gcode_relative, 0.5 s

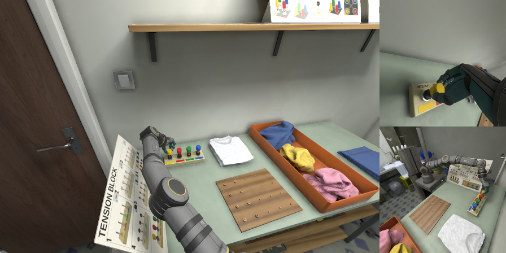R 677 72 893, 4 -5 -100, 61 -79 6, 20, tips 12 22 105, 20 54 106, 5 56 105. Base. Camera 26 136 1482, 80 -22 -56, -27 -96 0

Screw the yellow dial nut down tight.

G91 G1 X-0.5 Y-0.3 Z-0.3 A-0.1 B0.0 C-0.1 S5.3
M100 (thumb) -0.5 -3.2 1.1
M100 (index) 0.1 2.5 -0.2
M100 (middle) 0.1 1.2 0.4
